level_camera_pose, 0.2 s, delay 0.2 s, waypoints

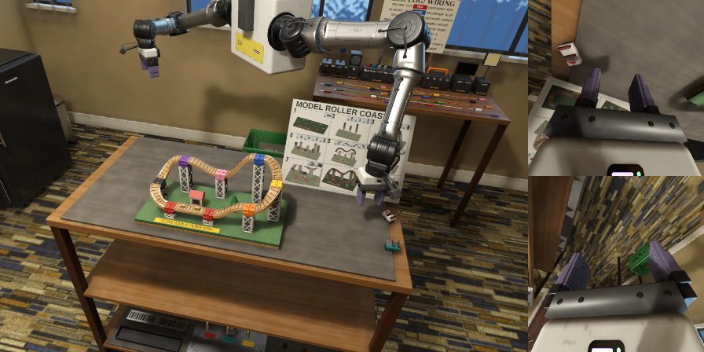R -469 574 1553, 0 100 0, -55 0 83, 94. L 366 680 851, 1 100 -2, -100 0 -10, 46. Base. Camera 782, 4 58 81, 100 -6 0
R383643638500600500445500583094 L591670463501600498400500490046 B500500500

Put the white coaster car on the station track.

R383644638500600500445500583094 L605675466498600498405497468046
